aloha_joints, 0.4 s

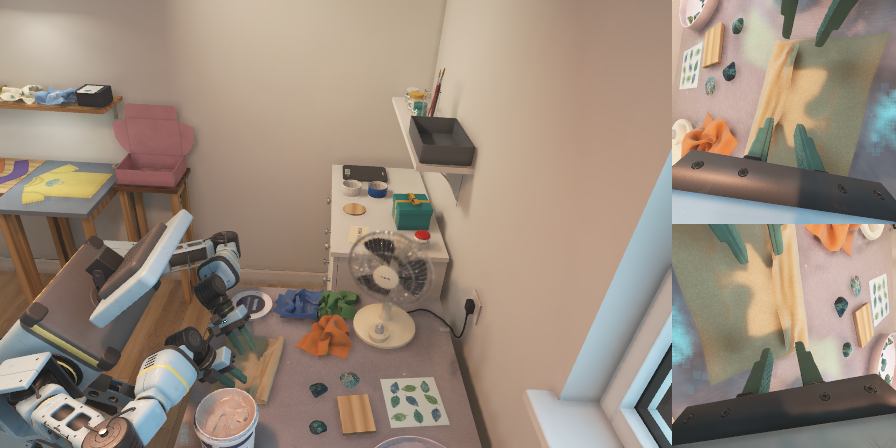R joints 150 37 -96 125 -110 76 0, 546 -87 55, 57 16 -80, 81 0 58, 32. L joints 132 34 -78 123 -117 79 -6, 547 40 53, 55 -33 -77, -81 1 -58, 29. Torso joints 164. Base. Camera 786 -988 1129, 0 86 -52, 100 3 6
[2.311, 0.586, -1.366, 2.154, -2.034, 1.380, -0.102, 0.27, 2.622, 0.640, -1.668, 2.189, -1.922, 1.325, 0.003, 0.29, 0.164, 0.000, 0.000, 0.000]

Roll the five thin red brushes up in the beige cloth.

[2.344, 0.591, -1.326, 2.074, -1.743, 1.507, -0.141, 0.29, 2.600, 0.664, -1.596, 2.132, -1.631, 1.324, -0.105, 0.29, 0.164, 0.000, 0.000, 0.000]
